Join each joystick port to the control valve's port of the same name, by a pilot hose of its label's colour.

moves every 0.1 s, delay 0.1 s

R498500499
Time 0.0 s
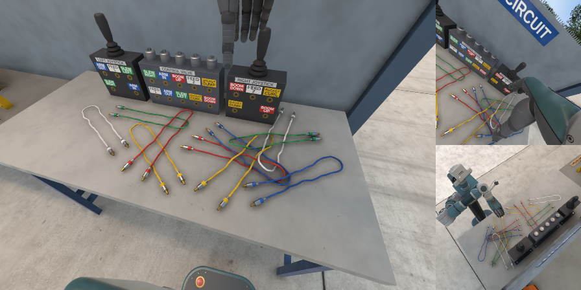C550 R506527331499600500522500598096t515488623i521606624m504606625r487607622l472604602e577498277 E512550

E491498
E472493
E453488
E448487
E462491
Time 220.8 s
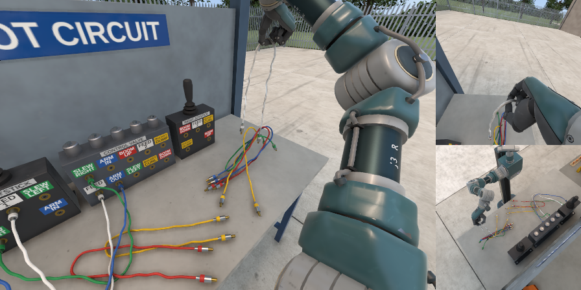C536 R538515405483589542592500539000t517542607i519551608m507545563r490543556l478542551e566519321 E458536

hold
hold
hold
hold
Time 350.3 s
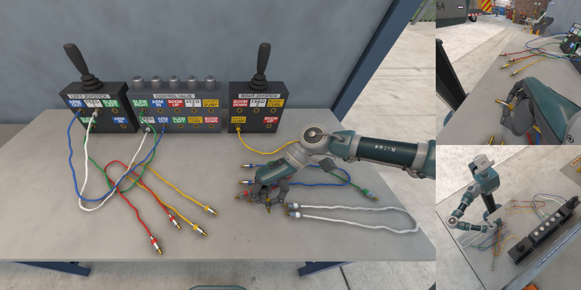C547 R534618302496589454400498506004t518532609i520556608m507545563r490543556l478542551e614547273 E500547

R494519487503498500500
R496515493
R498510495
R499505497
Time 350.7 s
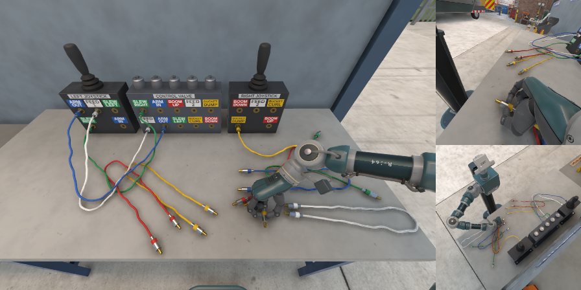C547 R532625296497590458400498503004t518532609i520556608m507545563r490543556l478542551e614549272 E500547

hold
hold
hold
hold
R499500499t500515491i501488492
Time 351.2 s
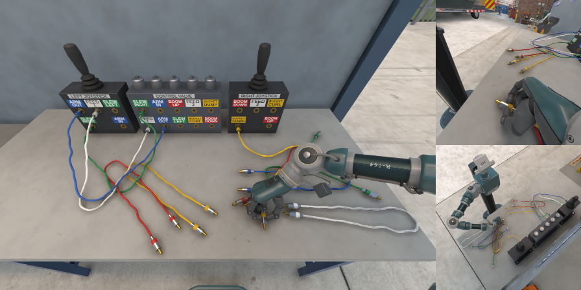C547 R532627295497591458400498503004t518532609i520556608m507545563r490543556l478542551e614550272 E500547

R499501499t500506497i500495497
R499503499500500499500t500499500i499500500
R500505499499500498500t501498500i498503502
R501508500498500498500t501498500i499504502
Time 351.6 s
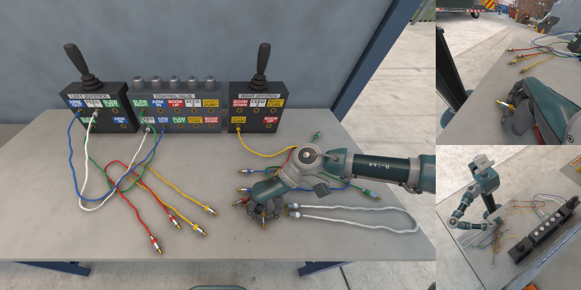C547 R531627296497591458400498503004t517531609i520555606m507545563r490543556l478542551e614550273 E500547

R501509499498500498500t501497500i500504501
Rt500495499i500506500m500500501r500499501l500500501
R500503498t500494500i499508500m500499505r500498505l501497503
Rt499498498i498506500m500500506l500498507
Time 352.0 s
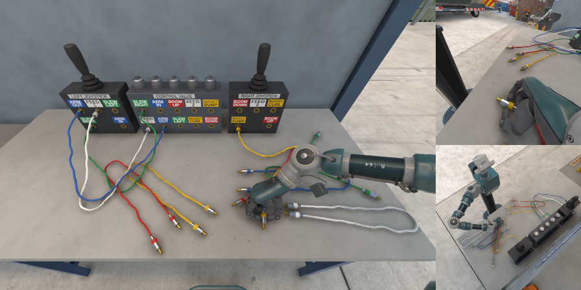C547 R532629296499590457400500503012t518527608i520562608m507545563r490543556l478541551e613550274 E500547

Rt499502498i498502500m500500506r500498509
Rm500500506r500499508l500499506
Rt500503499r500499507l500501507
Rm499499504r500501507l500500506
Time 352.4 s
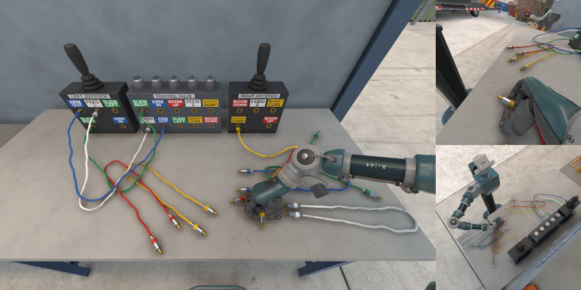C547 R532629296499590457400500504013t517527606i517566608m507544571r490540565l479538558e614550274 E500547

Rt500501500l500501506
R499502498t500504500i501495500r500501500l500500501
R499499498t500504500r500500497l500501498
R499498498t500504500i500500499
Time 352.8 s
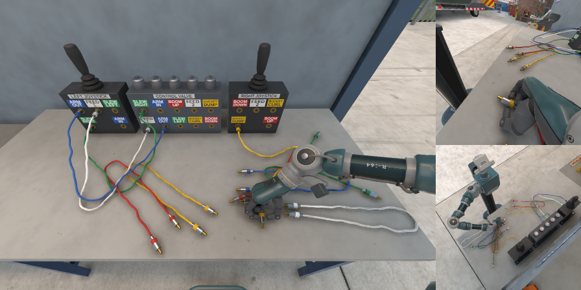C547 R532629296499590457400500504009t518530606i518564608m506543574r490540569l479539562e614550274 E500547

Ri499502500r500500498l500500498
R499499499t500502500i499503500
Rt500502500
Rt500503500
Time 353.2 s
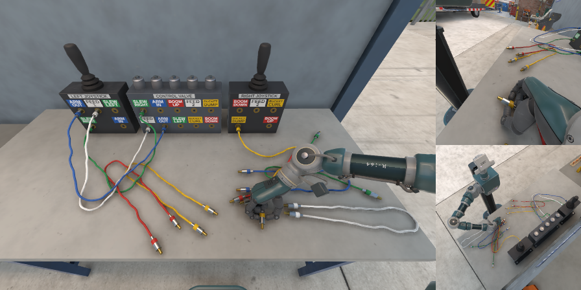C547 R532628295499590456400501503006t518533606i517565608m506543574r490540566l479539560e614550274 E500547

hold
Rt500502500
hold
R498500499
hold
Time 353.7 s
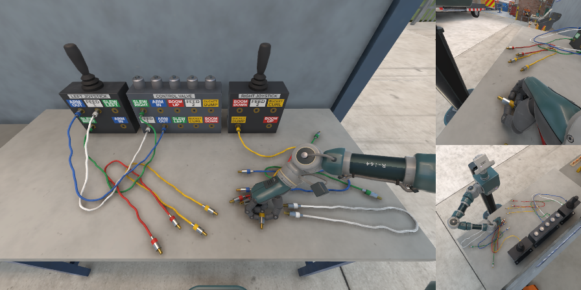C547 R532628296499590456400501503003t518536606i517565608m506543574r490540566l479539559e614550274 E500547

R498499499t500501500
Rt500504497i501492497m500500499r500500499
Rt502515490i504482490m501500497r500500497l500500498
Rt503521484i505477485
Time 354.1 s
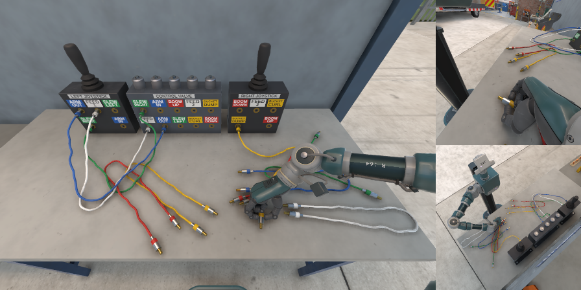C547 R532628296499590456400501503002t518537606i518564608m506543574r490540566l479539559e613550274 E500547

R499500499t503518488i502482489m500500497r500500497l501500497
Rt502515491i498485492m500500497r500500497l501501497
Rt503512493i500488494m500500497r500500497
Rt503512492m500500497r500500497l500500498
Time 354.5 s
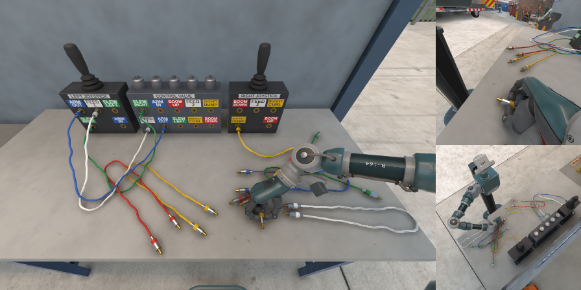C547 R532628295499590456400501503001t517537606i520563607m506544571r490540563l479539557e613550274 E500547

Rm500500497r500500497l500500498
hold
Rm500500497r500501497l500501498
hold
